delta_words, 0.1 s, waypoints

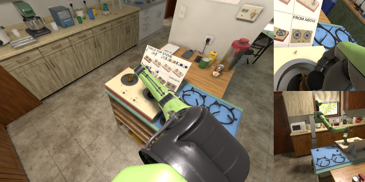R 127 649 562, 0 100 0, 100 0 3, 37, tips 15 20 124, 25 72 125, 6 71 125, -10 42 56. Base. Head -45 50. Camera 1632, 0 77 64, 100 0 0

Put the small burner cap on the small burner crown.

R right 1 tipaway 0 close 15t504536487i497480494m500481493r500500500 B500500499
